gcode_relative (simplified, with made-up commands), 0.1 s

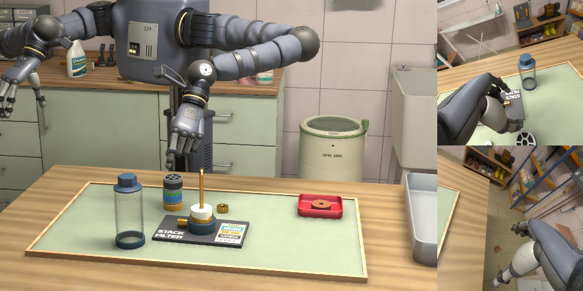R 593 8 242, 0 0 -100, 100 0 0, 96, tips 15 -12 123, 21 106 124, 4 106 125, -13 107 122, -28 104 102. L 513 431 171, 22 -28 -94, -78 -63 1, 41, tips 15 -8 125, 15 -86 125, 6 -43 74, -10 -40 66, -22 -39 59. Base. Camera 1605 1352 693, -77 -55 -33, -58 81 0

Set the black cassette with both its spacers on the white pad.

T2 G91 G1 X-13.2 Y-9.4 Z-11.4 A-0.2 B0.0 C-1.1 S41.0
